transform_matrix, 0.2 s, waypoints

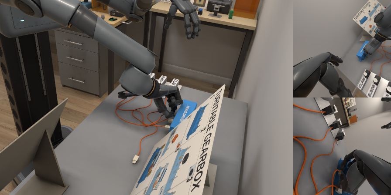R 653 180 30, 54 22 -81, -22 97 11, 1, tips 15 33 108, 25 55 110, 6 45 63, -13 42 56. L 491 354 246, 0 0 -100, -100 0 0, 96, tips 17 13 122, 29 -106 123, 6 -107 125, -18 -107 121. Base. Camera 1065 -431 564, -56 62 -55, 71 70 8
right matrix: -0.810 -0.224 0.541 0.653 -0.120 0.968 0.221 0.180 -0.573 0.114 -0.811 0.030; gripper: 0.001; thumb: 0.015 0.033 0.108; index: 0.025 0.055 0.110; middle: 0.006 0.045 0.063; ring: -0.013 0.042 0.056
left matrix: 0.000 -1.000 0.001 0.491 -1.000 0.000 0.000 0.354 0.000 -0.001 -1.000 0.246; gripper: 0.096; thumb: 0.017 0.013 0.122; index: 0.029 -0.106 0.123; middle: 0.006 -0.107 0.125; ring: -0.018 -0.107 0.121
base: 0.000 0.000 0.000

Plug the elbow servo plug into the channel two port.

right matrix: -0.812 -0.219 0.541 0.661 -0.103 0.966 0.237 0.181 -0.574 0.136 -0.807 0.030; gripper: 0.000; thumb: 0.021 0.056 0.095; index: 0.023 0.034 0.095; ring: -0.013 0.042 0.057
left matrix: 0.000 -1.000 -0.001 0.492 -1.000 0.000 -0.001 0.355 0.001 0.001 -1.000 0.245
